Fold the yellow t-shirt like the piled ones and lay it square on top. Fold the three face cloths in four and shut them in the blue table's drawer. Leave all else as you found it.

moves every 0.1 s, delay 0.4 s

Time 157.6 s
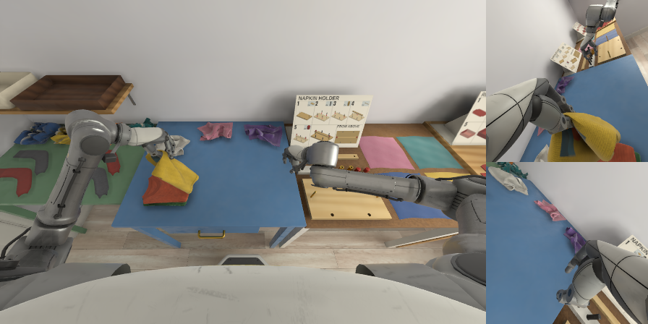C555 R551653354500600500466500594024t514523634i516578635m507547580r489543571e635588284 L429619343510599507417512446000t517459635i527445636m506445637r489448631e373616260 E500554

L475498499500508501500t503478492
L475499499500507502500t503478492e495492503
L475500499499506502500t503478492
L475500499499506502500t503478492
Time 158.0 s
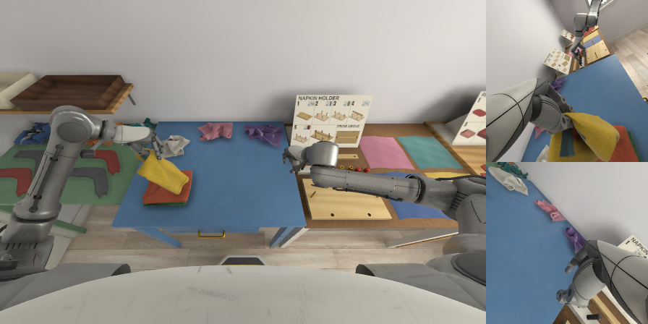C555 R551653354500600500466500594024t514523634i516578635m507547580r489543571e635588284 L419619343509599504409510459000t517459635i527445636m506445637r489448631e367610259 E500554

L476500499500506502500t503478492
L476500498500506502500t503478492
L475500498499506502500t503478492
L475501498499506502500t503478492
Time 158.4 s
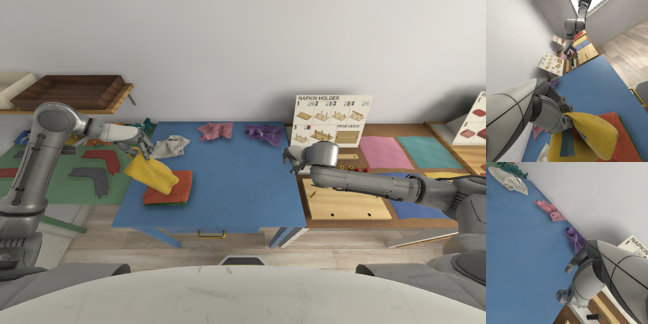C555 R551653354500600500466500594024t514523634i516578635m507547580r489543571e635588284 L408619343508600502405508469000t517459635i527445636m506445637r489448631e364606259 E500554

L475501498500507503500t503478492
L476502498500507503500t503478492e492485504
L476501498500507502500t503478492e489479503
L476501498499507502500t503478492e490480504
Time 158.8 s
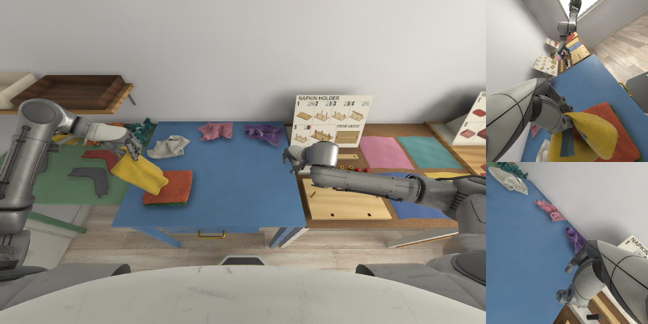C555 R551653354500600500466500594024t514523634i516578635m507547580r489543571e635588284 L397620343506600501403506478000t517459635i527445636m506445637r489448631e362601259 E500554

L476502498499507502500t503478492e491480504
L476503498500507503500t503478492e491479504
L477502498500507503500t503478492e494483505
L485501498t503478492e498491505
